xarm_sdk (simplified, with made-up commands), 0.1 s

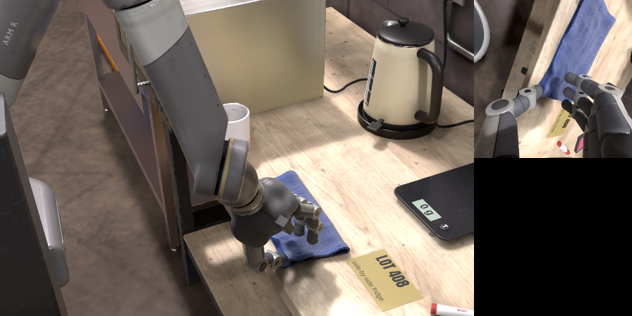R 29 -472 942, 24 -45 -86, 40 -76 51, 39, tips 0 -32 176, 30 30 178, 0 30 178, -30 30 178. Camera -773 -164 1729, 79 -22 -58, -31 -95 -5
arm.set_servo_cartesian([28.8, -471.7, 942.3, 149.5, -0.2, 27.9])
arm.set_gripper_position(216)
arm.move_thumb(0.0, -31.9, 176.0)
arm.move_index(30.3, 30.1, 178.1)
arm.move_middle(0.0, 30.1, 178.2)
arm.move_ring(-30.3, 29.6, 178.4)

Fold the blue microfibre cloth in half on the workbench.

arm.set_servo_cartesian([18.5, -452.6, 941.9, 156.6, -0.2, 27.9])
arm.set_gripper_position(218)
arm.move_thumb(0.0, -32.6, 176.0)
arm.move_index(30.3, 30.2, 178.1)
arm.move_middle(0.0, 29.9, 178.5)
arm.move_ring(-30.3, 29.7, 178.3)
